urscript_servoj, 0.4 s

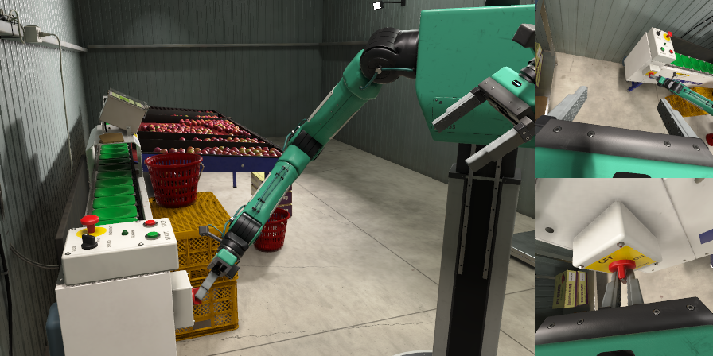R joints -30 41 5 89 6 -14 -95, 420 -605 717, 76 -22 -62, -60 -60 -53, 10. L joints 54 24 -43 117 -111 78 21, 540 -24 1180, 23 -74 -63, -81 -51 30, 110. Torso joints 737. Camera 1273 37 1316, -85 -45 -27, -46 89 -1
servoj([-0.5169, 0.7226, 0.0904, 1.5523, 0.1103, -0.2520, -1.6527]) # right
rq_move(232) # right
servoj([0.9345, 0.4264, -0.7507, 2.0470, -1.9313, 1.3570, 0.3742]) # left
rq_move(0) # left
set_torso([0.737])

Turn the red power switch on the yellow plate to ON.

servoj([-0.5243, 0.7153, 0.0847, 1.4345, 0.2171, 0.0976, -1.5405]) # right
rq_move(255) # right
servoj([0.9341, 0.4277, -0.7499, 2.0489, -1.9308, 1.3570, 0.3745]) # left
